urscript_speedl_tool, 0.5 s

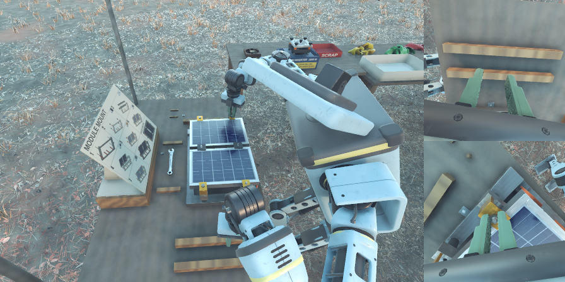R 103 715 964, 0 100 0, 85 0 -52, 12. L 68 655 271, -1 100 1, -100 -1 9, 34. Base. Camera 1643, 0 69 73, 100 0 0

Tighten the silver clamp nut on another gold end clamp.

speedl(in_tool([-0.001, 0.000, 0.000, 0.01, 0.00, -1.60]), a=5) # right
rq_move(192) # right
speedl(in_tool([0.000, 0.000, 0.000, 0.00, 0.00, 0.00]), a=5) # left
rq_move(176) # left
set_base([0.000, 0.000, 0.000])
